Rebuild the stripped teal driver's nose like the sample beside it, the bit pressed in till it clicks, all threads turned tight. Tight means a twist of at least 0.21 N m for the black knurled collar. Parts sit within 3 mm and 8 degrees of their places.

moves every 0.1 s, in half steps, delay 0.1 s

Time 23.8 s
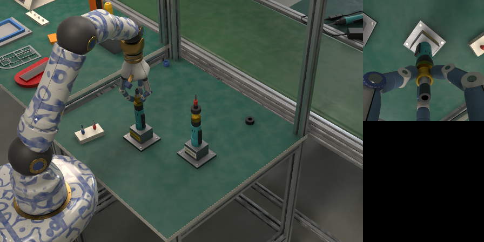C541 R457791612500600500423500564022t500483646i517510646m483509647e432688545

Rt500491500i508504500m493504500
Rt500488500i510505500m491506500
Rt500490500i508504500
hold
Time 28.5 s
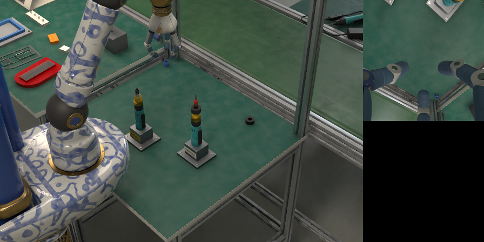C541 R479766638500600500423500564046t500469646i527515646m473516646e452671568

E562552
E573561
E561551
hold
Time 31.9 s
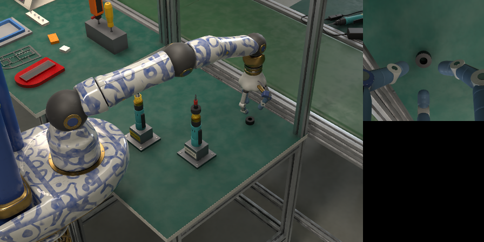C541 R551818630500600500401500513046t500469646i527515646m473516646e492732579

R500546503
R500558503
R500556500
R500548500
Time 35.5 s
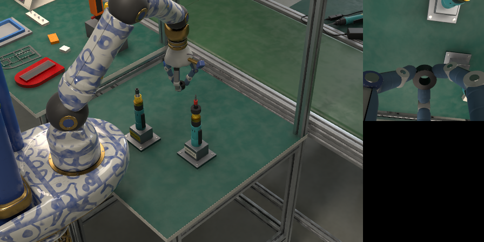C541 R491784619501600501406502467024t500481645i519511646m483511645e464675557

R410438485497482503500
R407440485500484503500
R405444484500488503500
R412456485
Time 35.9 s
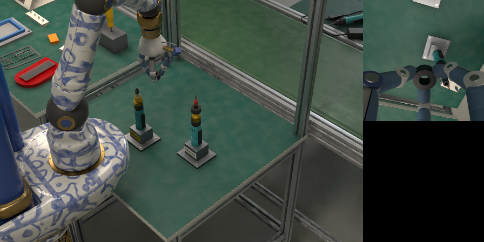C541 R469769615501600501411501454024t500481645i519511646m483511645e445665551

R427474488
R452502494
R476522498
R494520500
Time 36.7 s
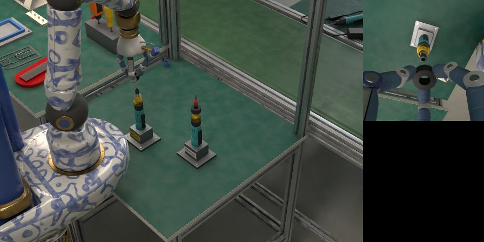C541 R456768612500600500412500453024t500481645i519511646m483511645e429661550

R504552501
R504550501
R501532501
R500520500i469482478m529482479
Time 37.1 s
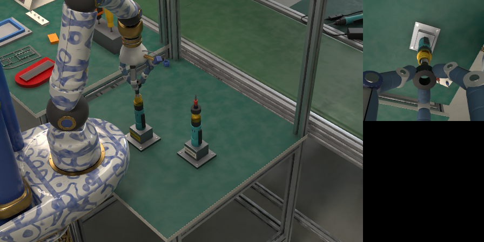C541 R457777612500600500412500453024t500481645i519511646m483511645e438663551

R500516500
R500516500
R500518500
R500520500
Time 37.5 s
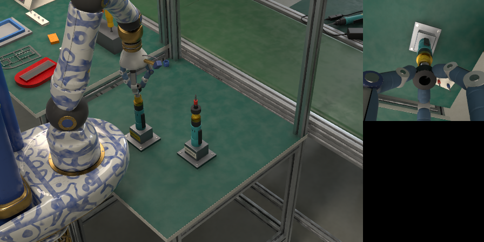C541 R457781612500600500412500453024t500481645i519511646m483511645e442664553

R500520500
R500516500
R500512500
hold
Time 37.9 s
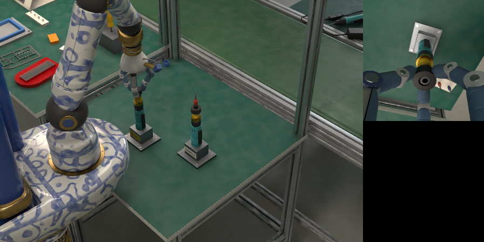C541 R457784612500600500412500453024t500481645i518510645m483510645e445665554

Ri470483480m530482478
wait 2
R501504499
R501498499
R501498499
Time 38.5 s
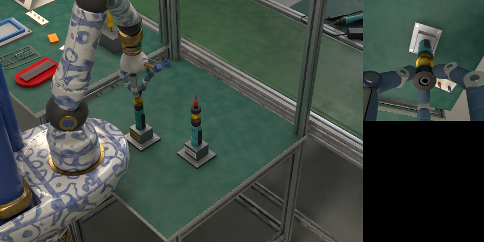C541 R457784612500600500412500453024t500481645i518511645m483510645e445665554

R501498499
hold
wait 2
R499500499
R499502499
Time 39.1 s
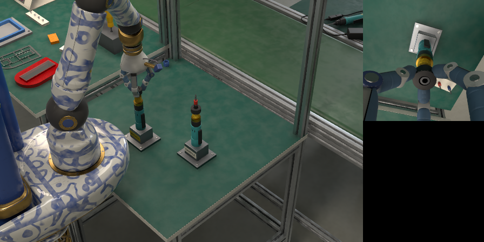C541 R457783612500600500412500453024t500481645i519511645m483510645e444665554

R500506500
R500508500
R500508500
R500506500
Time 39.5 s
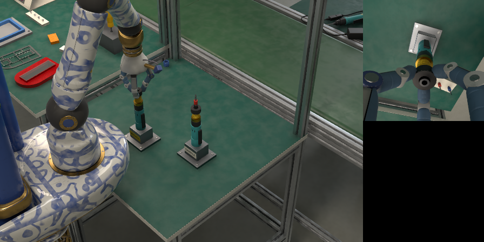C541 R457785612500600500412500453024t500481645i519511645m483510645e445665554

hold
hold
R500502500500526500500
R500500500500556500500
R500500500501584501500
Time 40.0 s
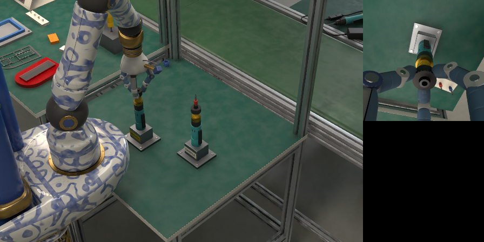C541 R457785612500600500409500459024t500481645i519510645m483511645e445665555

R501500499501604501500
R501500499500612500500
R500502500500612500500
R500500500501612501500
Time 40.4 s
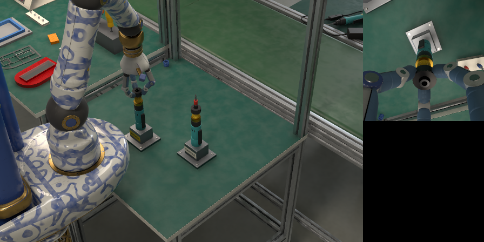C541 R457785612500600500404500529024t500481645i519510645m484511645e441664557

R500500500501612501500
R500502500501612501500
R500500500501612501500
R500500500500612500500i469484478
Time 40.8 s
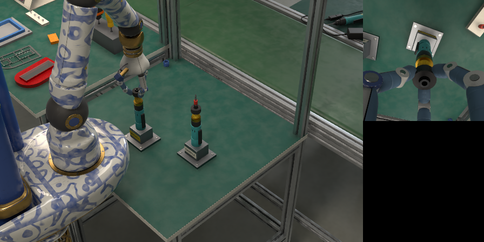C541 R457785612500600500457500590024t500481645i519510645m484511645e438664558

R500502500500612500500
R501500501501612501500
R501500501501612501500
R501502501501614501500
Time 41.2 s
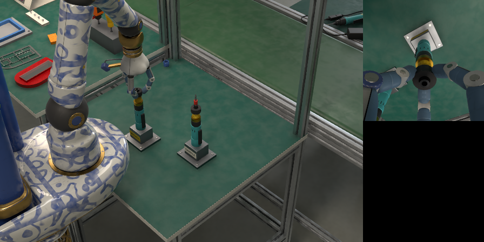C541 R457785611500600500537500593024t500481645i519510645m484510645e435664559

R500500503500614500500
R501500501500612500500
R501502501503612500500
R501500501503612500500
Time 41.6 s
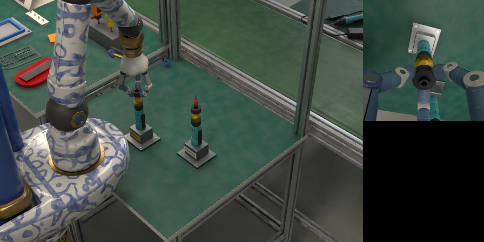C541 R457785611500600499594501535024t500481645i519510645m483510645e433663561

R501500501500612500500
R501500501500612500500
R501500501501612501500
R501500501503612500500
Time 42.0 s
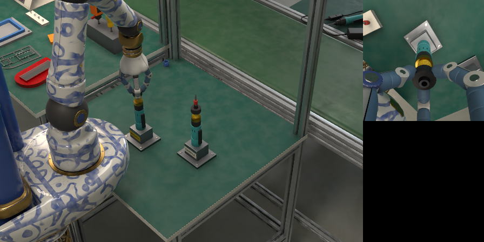C541 R456785612500600500593500463024t500481645i518510645m483510645e432663562

R501500501500614500500
R501500501500614500500
R501500501500604500500
R501500501500566500500
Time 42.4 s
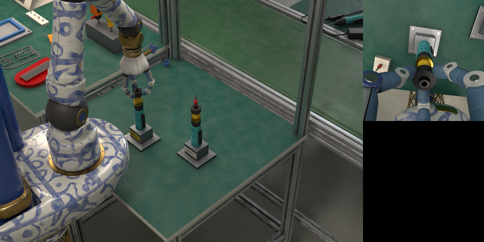C541 R456785612500600500525500403024t500481645i518511645m483510645e430663562

hold
hold
hold
Rt500513494i483491491m516490491
R501500501500494500500t500499500i499500500m501500500
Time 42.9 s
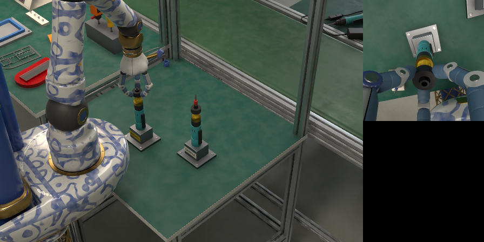C541 R456785612500600500496500400024t500481645i518511645m483510645e430663563

R501500501500480500500i501500500m499500500
R500500500500464500500t500498500i501500500m499500500
R500502500501434499500t500498500i502500500m500501500
R500502500500408497500t500498500i502500500m499502500
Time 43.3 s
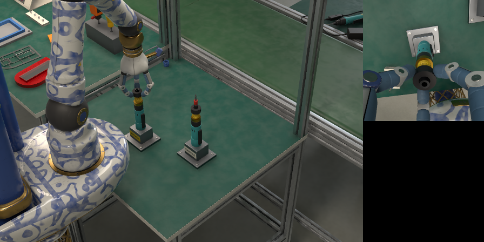C541 R457785612500600500506500400029t500479645i520512646m480511646e430663563

R501500499499396499500t500497500i502500500
R501500499500394500500t500498500m499502499
R500500500500394500500i500500499m500500499
R500498500499394499500
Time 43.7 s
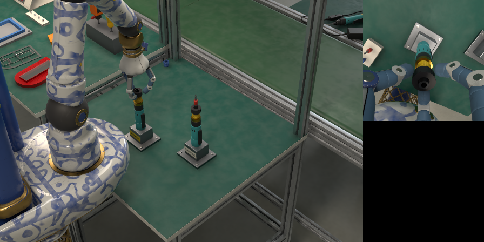C541 R457785612500600500573500432034t500476646i522513646m479513646e431663562

R501500499499394499500t500498500i501500500m498501500
R501500499500394500500i501501501m498501501
R501500499500394500500t500498501i502501501m498501501e516500493
R500500500499394499500
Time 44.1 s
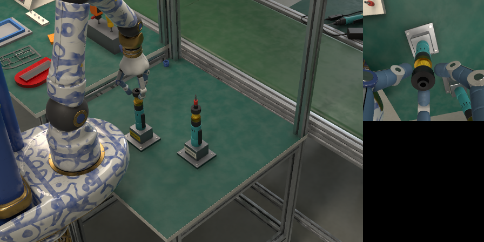C541 R457785612500600500600500494035t500475646i522513645m478513645e432663561

R500500500499394499500t500499501i501501501
R500500500500392500500m499500500
R501500499500394500500t500499500
R503500500499394499500
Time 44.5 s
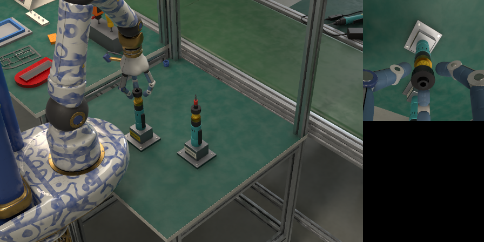C541 R457785612500600500567500574039t500473647i524514647m477514646e435663560

R501500501499394499500
R500498500499394499500
R500498500499394499500
R500500500499394499500
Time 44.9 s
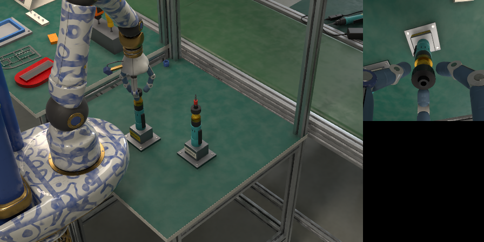C541 R457785612500600500505500600040t500472647i524514647m476514646e437664559

R501500501499394499500
R500500500499394501500
R500500500499394501500
R500500500500394500500
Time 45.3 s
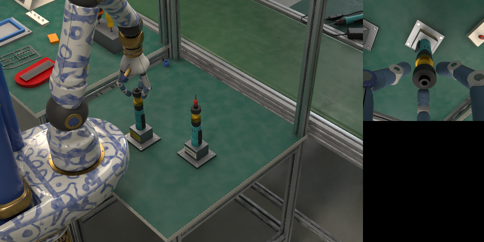C541 R457785612500600500426500567040t500472647i524514647m476514646e440664558

R499500501500394497500
R497500500500394497500e521504487
R499500499500394500500
R501500499500398500500t500503500i497498500m502499500
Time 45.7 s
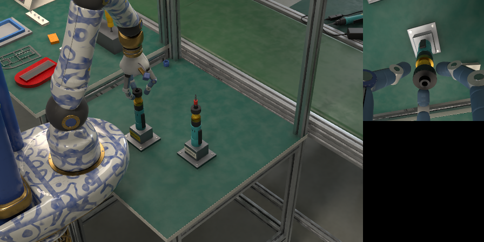C541 R457785612501600500400501494040t500472647i524514647m476514646e443665556

R500500500500418500500t500505500i495497500m504498500
R499500501499444499500
R500498500500472500500t500505500i495497500m504498500
Rt500505500i500499499m504498500
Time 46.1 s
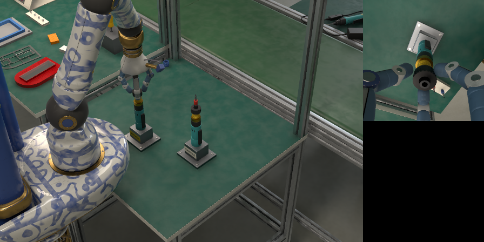C541 R457785612500600500422500438032t500476647i521513647m479512646e448666554

R500500500t500505500i500499499m504498500
R500500500500508500500t500504498i492494497m505497498
R500500500500530500500t500513493i479487489m517490490
R500500500500556500500t500519490i473483484m523486485
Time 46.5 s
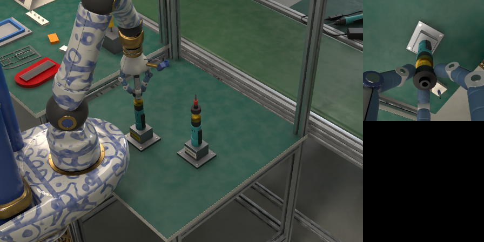C541 R457785612500600500423500436029t500479647i521513647m481511647e448666554

R501500501500582500500i474486484
R501500501500600500500t500519490i472486483m523486485
R500498500501608501500t500521488i469484480m525484483
R500498500501612501500t500524486i467483477m528482480
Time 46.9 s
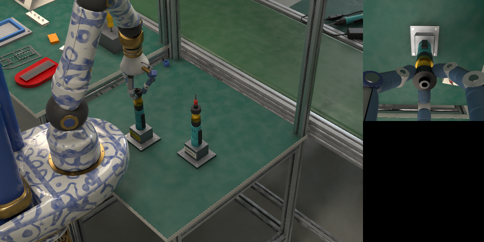C541 R457785612500600500401500487025t500481646i519511646m483511645e444665556

R501498501500612500500t500525486i465482476m529481479
R501498501500610500500
R500498500501610501500
R500498500501610501500
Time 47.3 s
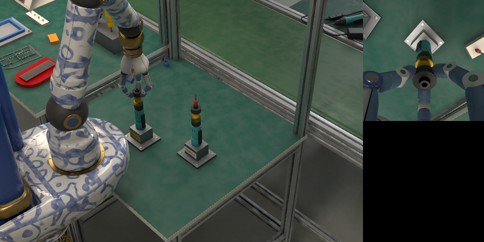C541 R457786612500600500423500564024t500481646i519510646m484511645e440664558

R500498503500612500500
R500498503500612500500
R501498501503610500500
R501498501503610500500
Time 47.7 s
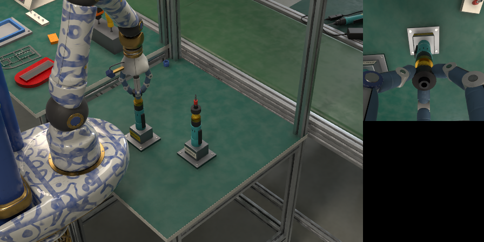C541 R457786612500600499495501600024t500480646i518510646m483510645e437664560

R500498503500610500500
R500498503501612501500i466483476
R500498503501612501500
R501498501500610500500
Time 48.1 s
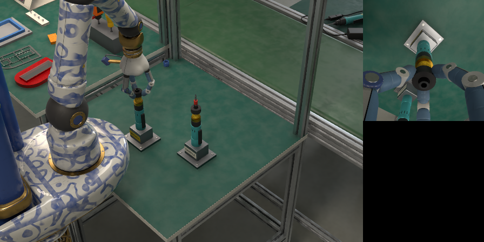C541 R457786612500600500570500572024t500480646i518510646m483510645e435664560

R501498501500610500500
R501498501501612499500
R501498501501612499500
R500498503501610501500
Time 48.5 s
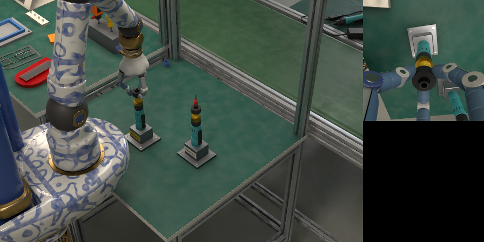C541 R456786612500600500600500508024t500481646i518511646m482510646e433663562

R500498503501610501500
R501498501500610500500
R500498503500610500500
R500498503501612499500
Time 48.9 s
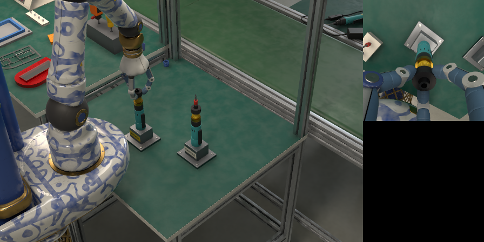C541 R456786612500600500567500425024t500481646i517511646m482510646e431663563

R500498503501612499500
R500498503501604501500
R499498501501564501500
R499498501500524500500
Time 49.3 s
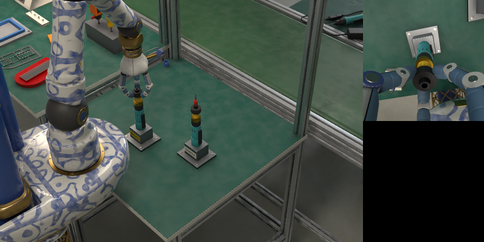C541 R457786612500600500492500400024t500481646i518512646m482511646e430663564

hold
hold
R499498501500496500500t500519490i473486484m524485485
R499498501500492500500t500507497i490495496m509495496
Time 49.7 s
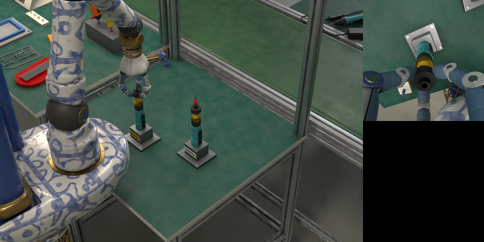C541 R457786612500600500481500402024t500481646i518511646m483511646e429663564

R500498500500480500500t500499500i501500500m499500500
R500500500500462500500t500499500i501500500m499500500
R500500500500432500500t500498500m499501500
R500500500500406500500t500498500i501500500m499501500
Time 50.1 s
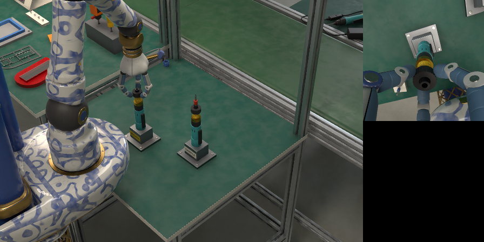C541 R457786612500600500496500400029t500479646i520513647m480511646e430663564

R500500500501392499500t500495500i504501499m497503500
R500500497500390497500t500495500i505501499m496503500
R500500497499390499500i504501500
R500500500497390500500t500498500i502500500m498501500
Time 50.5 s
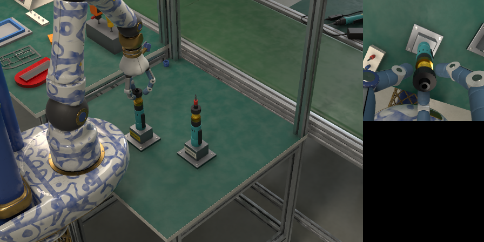C541 R457786612500600500565500424036t500475646i522514646m477514646e431663563

R501500499500390500500
R501498499500390500500
R501498499500390500500
R501500501499390499500e516502493
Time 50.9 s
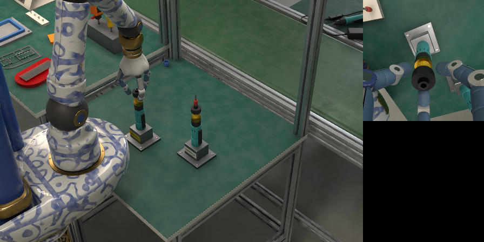C541 R457786612500600500600500495040t500473646i524514647m475515646e432663562

R500500500499390499500
R500500500500390500500
R500500500500390500500
R501500501499390499500
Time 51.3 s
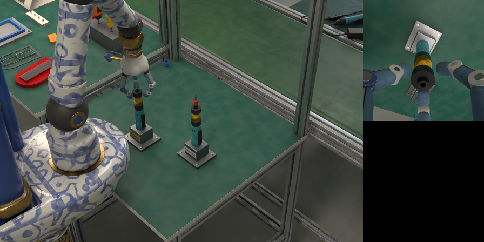C541 R457786612500600500572500570040t500473646i524514647m476515646e435664560

R501500501499390499500
R500500500499390499500
R500500500500390500500
R500500500500390500500
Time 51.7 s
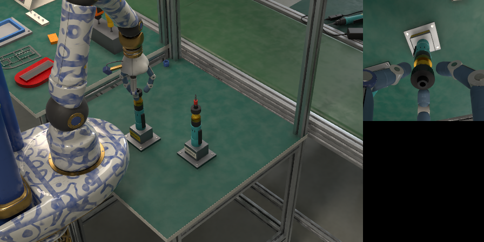C541 R457786612500600500498500600040t500473646i524514647m476515646e437664559

R500498500499392499500
R500498500499392499500
R500500500499390499500
R500500500499390499500
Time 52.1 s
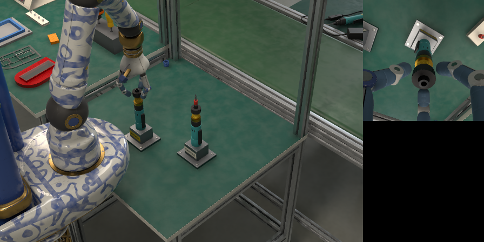C541 R457785612500600500426500568040t500473646i524514647m476515646e440664558

R500500500499390499500
R500500500500390500500e526506489
R500500500500390500500
R499500499500394500500t500502500i498499500m502498500
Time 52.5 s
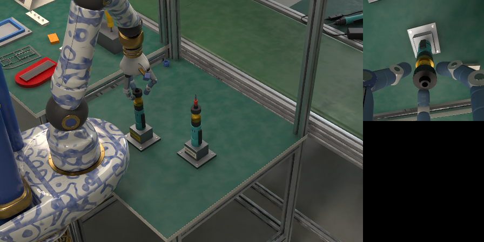C541 R457786612500600500400500492040t500473646i524514647m476515646e444665556

R497500500500416500500t500504500i496498500m504497500
R500500500500444500500i496498500
R500500500500472500500t500504500i496498500m504498500
Rt500504501i500499500m504498500
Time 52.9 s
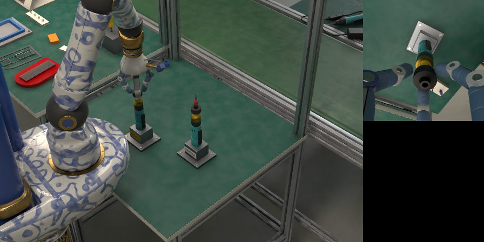C541 R457786612500600500424500435034t500476646i522513647m478512646e448666554

Ri501500500m504498500
R500500500500508500500t500504500m504498500
R500500500500530500500t500509496i486492494m512493494
R501500499500556500500t500518490i474485486m523486486
